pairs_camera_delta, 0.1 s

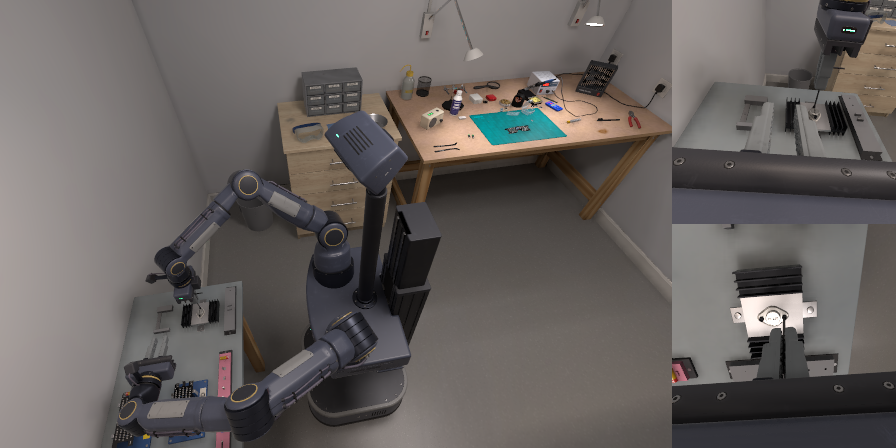R -482 255 1184, 0 66 75, -18 -74 64, 2. L -523 349 1034, -17 -55 82, 98 -14 12, 20. Base. Camera 1150, 0 -66 -75

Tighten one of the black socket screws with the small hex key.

R: position x=+0 y=+1 z=+1 rotation rx=-0.1 ry=+0.0 rz=+0.0 grip=-2 | L: position x=+0 y=+0 z=+0 | base forward=+0 left=+0 turn_left=+0.0
